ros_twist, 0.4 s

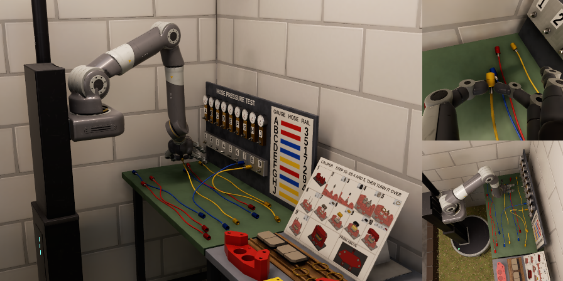R 569 289 88, 38 60 -71, 89 -44 10, 9, tips 0 -20 159, 30 101 174, 0 13 160, -30 102 173. Base. Camera -509 -1946 830, 47 85 -26, 88 -48 -1

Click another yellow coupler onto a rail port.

twist: {linear: {x: 0.044, y: -0.108, z: 0.048}, angular: {x: 0.03, y: 0.03, z: -0.69}}
gripper: {position: 0.000}
thumb: {thumb_x: 0.000, thumb_y: 0.000, thumb_z: 0.000}
index: {index_x: 0.000, index_y: 0.005, index_z: -0.004}
middle: {middle_x: 0.000, middle_y: 0.000, middle_z: 0.000}
ring: {ring_x: 0.000, ring_y: -0.011, ring_z: 0.003}
cmd_vel: {linear: {x: 0.000, y: 0.000}, angular: {z: 0.000}}
